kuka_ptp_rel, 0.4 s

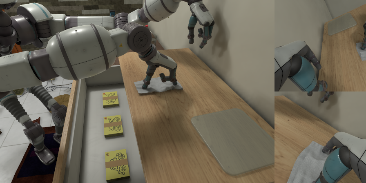R joints 132 7 -85 66 86 -61 15, 891 225 969, -3 4 -100, 69 72 0, 80, tips 21 -11 153, 22 125 154, 8 55 93. L joints 120 44 -40 59 68 -89 -15, 938 480 1079, 1 0 -100, -93 35 0, 22, tips 21 -28 153, 22 -88 155, 9 -54 93. Torso joints 271. Camera 1126 -306 1377, -44 65 -62, 83 56 1

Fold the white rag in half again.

R: GRIP(88.9)
R: SET_thumb({thumb_x -0.1, thumb_y -3.9, thumb_z -0.9})
R: SET_index({index_x 0.1, index_y 3.4, index_z -1.1})
